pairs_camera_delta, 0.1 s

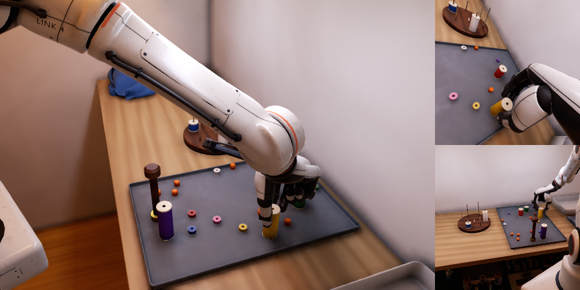R 122 145 760, -2 85 52, 50 -45 74, 39, tips 21 36 177, 34 96 178, 9 97 178, -14 57 94, -31 56 85. Base. Camera 603, 1 -85 -53

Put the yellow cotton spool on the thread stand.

position x=+0 y=+0 z=+0 grip=-5 thumb thumb_x=+0 thumb_y=+5 thumb_z=+0 index index_x=+0 index_y=-4 index_z=+0 middle middle_x=+0 middle_y=-5 middle_z=+0 ring ring_x=+0 ring_y=+0 ring_z=+0 little little_x=+0 little_y=+0 little_z=-1 | base forward=+0 left=+0 turn_left=+0.0
